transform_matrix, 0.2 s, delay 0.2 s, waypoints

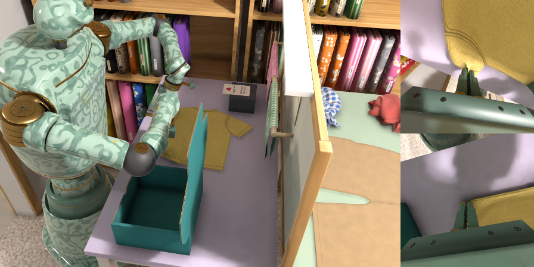R 366 45 27, -15 -2 -99, -2 100 -1, 4. L 328 240 53, -31 -6 -95, 28 -96 -3, 4. Base. Camera 668 -867 944, -13 74 -66, 99 17 0
right matrix: -0.989 -0.019 -0.146 0.366 -0.017 1.000 -0.016 0.045 0.146 -0.013 -0.989 0.027; gripper: 0.004
left matrix: 0.907 0.285 -0.312 0.328 0.280 -0.958 -0.062 0.240 -0.316 -0.031 -0.948 0.053; gripper: 0.004
base: 0.000 0.000 0.000

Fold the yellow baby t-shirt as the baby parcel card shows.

right matrix: -0.958 -0.034 -0.285 0.381 -0.029 0.999 -0.019 0.044 0.286 -0.010 -0.958 0.033; gripper: 0.000
left matrix: 0.898 0.109 -0.426 0.374 0.119 -0.993 -0.004 0.237 -0.423 -0.047 -0.905 0.068; gripper: 0.000
